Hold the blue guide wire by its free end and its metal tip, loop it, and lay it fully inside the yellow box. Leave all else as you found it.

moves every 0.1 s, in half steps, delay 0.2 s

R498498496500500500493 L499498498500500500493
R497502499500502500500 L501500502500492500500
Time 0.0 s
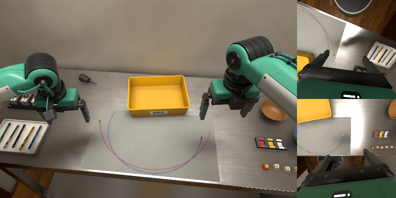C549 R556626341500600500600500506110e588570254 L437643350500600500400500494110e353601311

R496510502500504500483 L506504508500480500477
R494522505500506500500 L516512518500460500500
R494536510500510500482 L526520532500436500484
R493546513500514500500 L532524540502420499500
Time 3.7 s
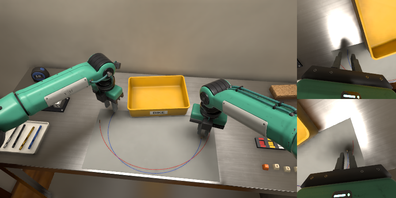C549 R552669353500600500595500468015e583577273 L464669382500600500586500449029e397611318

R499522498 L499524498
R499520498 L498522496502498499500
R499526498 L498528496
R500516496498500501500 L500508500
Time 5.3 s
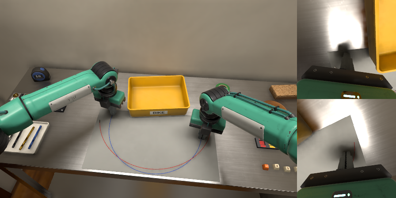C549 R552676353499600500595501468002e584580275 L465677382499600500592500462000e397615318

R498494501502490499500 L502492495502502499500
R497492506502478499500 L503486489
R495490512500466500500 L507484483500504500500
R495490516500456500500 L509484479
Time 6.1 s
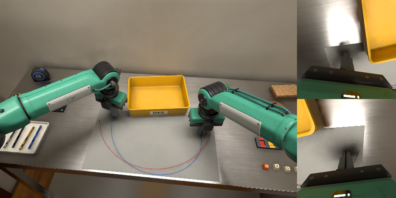C549 R551675357499600499600501505002e584582277 L468673377500600500591500459000e396612318

R508498523500454500500 L515498472
R515498524500454500500 L516498469500498500500
R528496528500458500500 L518498466500494500500
R541496531502466499500 L517498464499490498500
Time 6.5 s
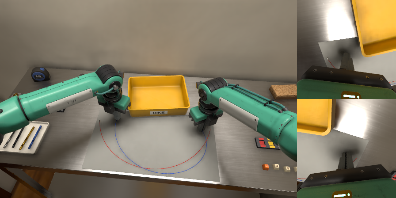C549 R553675361500600500594501535002e584585280 L471673373500600500591500459000e395610318

R548498527502482499500 L516498467499486498500
R548498522 L510498472500484500500
R541496514500504500500 L507498478500486500500
R531496508500508500500 L502498487500488500500
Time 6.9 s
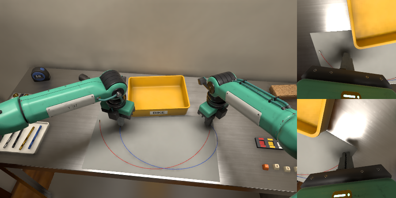C549 R562675368500600500582500557002e584589282 L475673365500600500594500467000e395609318

R515496503 L499498494
R504498500
hold
L499498498
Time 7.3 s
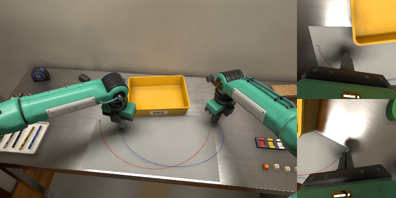C549 R568674371499600500584501554002e584590283 L476673363500600500596500473000e395608318

R498496496 L499496498
R496482497 L498486496
R497466499 L498472496
R497442499 L498454496
R498426496 L497442499
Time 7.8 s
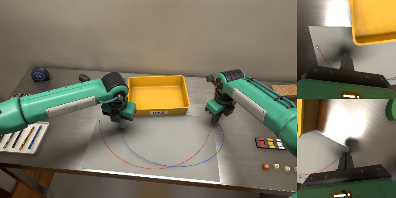C549 R568674370499600500584501554002e585590283 L476672363500600500596500473000e395608317

R498434496 L499448498
R498456496 L498464496
R499478498 L499482498
hold
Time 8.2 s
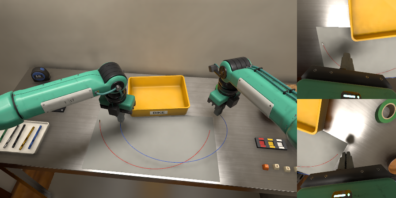C549 R568661370499600500584500554002e584586280 L476662363500600500596500473000e395603316

hold
R497496499
hold
L496498497
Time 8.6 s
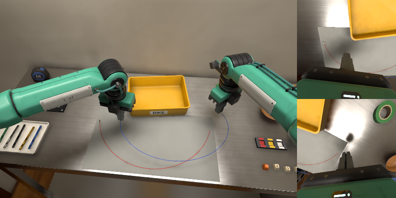C549 R568658370499600500584501554002e584585280 L476660363500600500596500473000e396602316

hold
L495496496
L495496496
hold
hold
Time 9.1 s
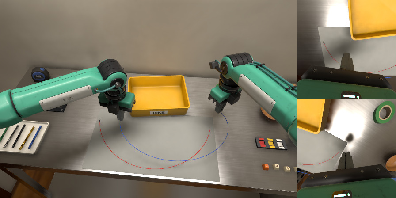C549 R568658371499600500584501554002e584585280 L476659363500600500596500473000e395602316

R497482499500498500500 L497480499501504497500
R495460498501496502500 L497458499503508496500
R488424499503492505500 L500424500505514493500
R482396500502486508500 L503398501508520489500
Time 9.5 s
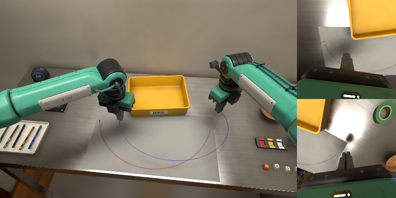C549 R568657371499600500584501554002e584585280 L476658363500600500596500472000e395601316

R473384505503482510500 L504382507510524485500
R460382510504480512500 L505378513513528486500
R445386515505480513500 L509384522516530487500
R431394520506478512500 L515394528518530486500
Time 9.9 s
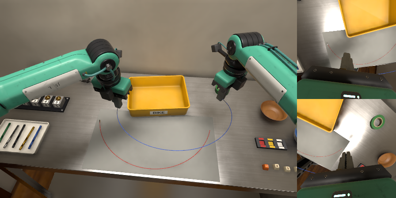C549 R564638371494600501578504562002e582580278 L477638364508600505591495459000e392593314

R415408524507476514500 L519406535521532484500
R404420528508476516500 L521416541524534485500
R392438532510474515500 L528436549526534484500
R385456535512470514500 L532454558528536485500
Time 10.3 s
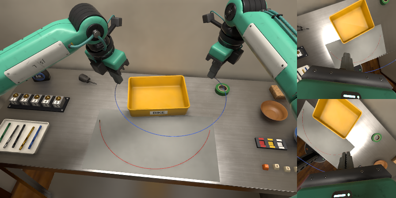C549 R550615376483599504566508574002e574574282 L480615371520597515579493439000e395586311

R378476539516466517500e458518554 L539474570530540484500
R379490541518462518500 L545490578535542484500
R393500542524458519500 L553502583543544482500
R409502538528454519500 L553502583549546481500
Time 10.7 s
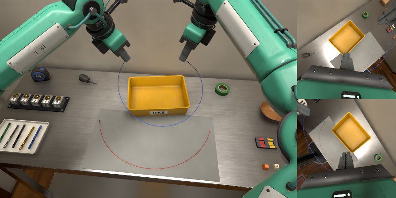C549 R526605383471596507547508588002e564572291 L487605384536590525558499419000e403586310

R433504531533450519500 L548506574552546482500
R454508524533448516500 L546508562553544481500
R474510516532452515500 L539510549550538483500
R487508509531462511500 L529510534544530486500
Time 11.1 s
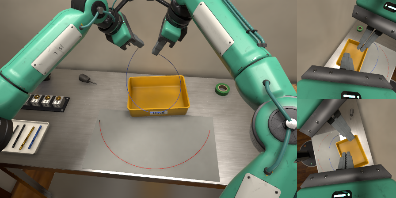C549 R507606392455589512514494599002e560578299 L498606402557574536529523407000e414594310

R495506503524474508500 L516508518533520490500
R495502498516482505500 L506502508521512493500
L500500500
L500500496504500498500
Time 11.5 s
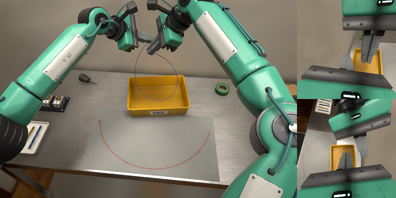C549 R504608395444581516487473595002e563584300 L505608411572555541511550414000e416602312

hold
L495498494
hold
hold
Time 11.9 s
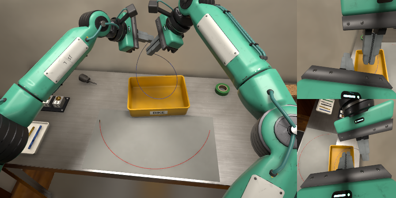C549 R503608395443580516484470594002e564585300 L506608411574552542510554416000e416604312

hold
hold
L497498490
hold
L495498491
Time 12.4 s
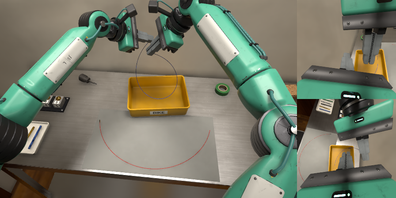C549 R503608395443580516484470594002e564585300 L506608411574552542510553416000e416604312

hold
hold
hold
R498514496 L497514495500502500500
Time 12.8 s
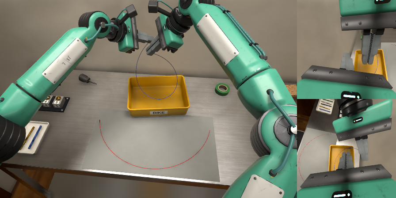C549 R503608395443580516484470594002e564585300 L506608411574552543510553416000e414604313

R498532496 L497534495
R501554497500498500500 L495554496
R500566496 L495566496
R499572494 L497572495
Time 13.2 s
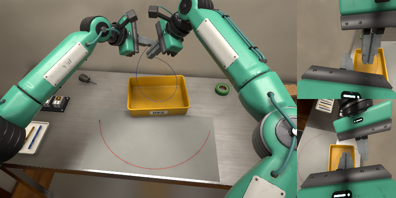C549 R503613395443580516484470594002e565587300 L506613411574552542510553416000e413606314

R501574493 L500574491
R503574492 L500574491
R503574492 L501574493
R503572492e508520503 L501572493
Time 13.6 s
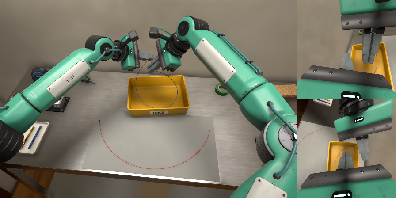C549 R504629394442580516483470594002e570593299 L506629410574552542510554416000e406615317

R505574493e505516502 L500574491
R504572491e505518502 L502572490
R504574491e501516506 L503574492501500502500
R510572497503500496500e495506507 L503572492502502504500
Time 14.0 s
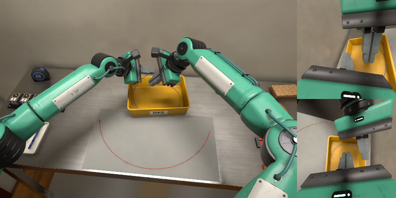C549 R505646393443580516483470594002e573597299 L507646409574552542510553416000e402624318

R514572502503498489500e488504511 L501570493501504506500
R526564507507496478500e482500516 L498562496503508514500
R536552513511494469500 L496548497504510521500
R537538515510494468500 L498534496504510521500
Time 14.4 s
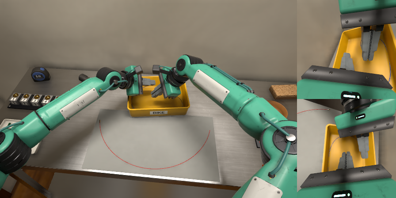C549 R508662393446583517481469593002e573599299 L508662409573555541506554416000e403633318

R532526510508496471500 L498524496502510517500
R522516507507498478500 L496516497500508513500
R513510504504498487500 L495508496
L497500495502502504500
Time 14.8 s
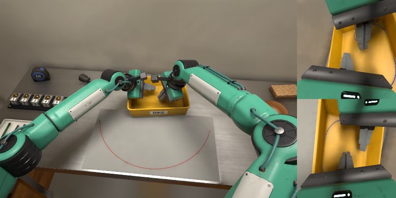C549 R515670397464591521470468590002e569596301 L508670409568564536491556418000e411634316

hold
L495498496500500500500
hold
hold
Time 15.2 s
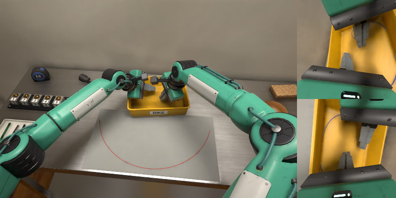C549 R516671397468592522468468589002e568596302 L508670409567565536489556418000e414633315

hold
L501492497510508506510
L504488498523520513512
L506486499535532520500
L507486501542538523508
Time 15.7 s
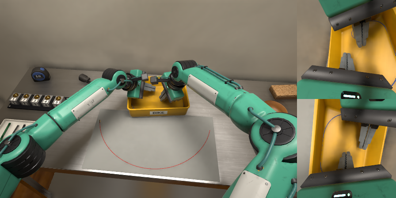C549 R516671397468592522468468589002e568596302 L508670409566566536483559421010e414633315

L506486499545542526500
L503490496545544526508
L497494495545546526500
L497496495545546526508
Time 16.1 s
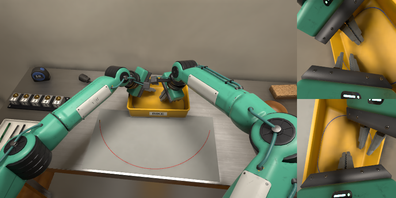C549 R516671397468592521468468589002e568596302 L510668410565567537452573451028e420631313

L496496493545546526500
L496498493544546524508
L495498494544544524500
L496498493544544524504
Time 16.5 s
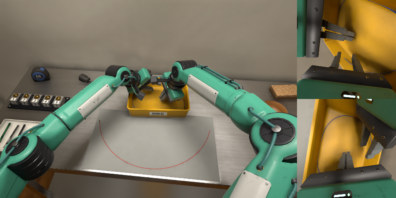C549 R516671397468592521468468589002e568596302 L510667410564567537429570497044e422630313

L495496494537536519500
L496496493525526514500
L497496495514514509500
L499496494
